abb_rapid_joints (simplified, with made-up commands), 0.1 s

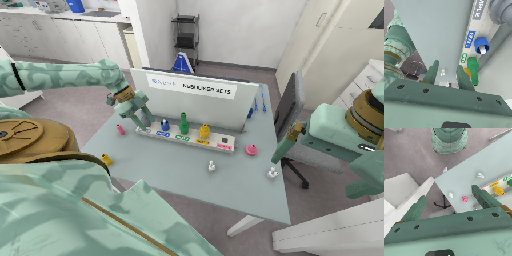R joints 125 23 -97 117 146 -99 114, 344 -48 330, 0 0 -100, -12 99 0, 110. L joints 78 102 -90 113 136 -74 -57, 318 435 161, 11 -46 -88, 98 22 1, 43. Torso joints 362. Base. Head 39 48. Camera 119 50 576, 52 42 -74, 63 -78 0
T_ROB_R: MoveAbsJ [125.1,22.8,-97.3,116.7,146.4,-98.8,114.0], v10, fine, tool0;
T_ROB_R: g_MoveTo 110.0;
T_ROB_L: MoveAbsJ [78.4,102.5,-90.4,112.9,135.9,-74.2,-57.0], v10, fine, tool0;
T_ROB_L: g_MoveTo 42.8;
Set_torso [361.7];
Set_base [0.0,0.0,0.0];
Set_head [38.8,48.0];

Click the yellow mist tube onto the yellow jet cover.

T_ROB_L: MoveAbsJ [77.0,108.8,-93.5,115.0,133.7,-75.1,-65.4], v400, fine, tool0;
